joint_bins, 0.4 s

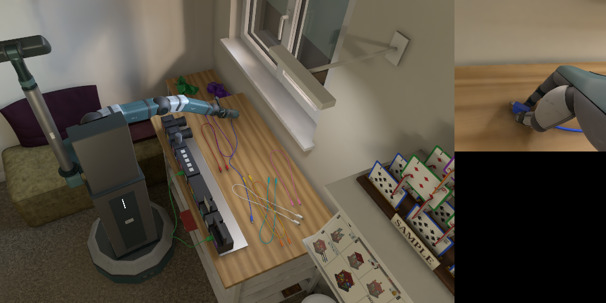R joints 87 90 35 5 50, 139 -824 794, 48 -35 -80, -57 -82 1, 2, tips 17 33 125, 16 55 126, 6 45 64. Torso joints 670. Base. Camera -1275 89 2351, 56 -35 -75, -49 -87 4

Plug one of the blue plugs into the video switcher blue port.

129 128 161 54 180 0 128 128 128 128 128 128 128 128 128 128 128 128 128
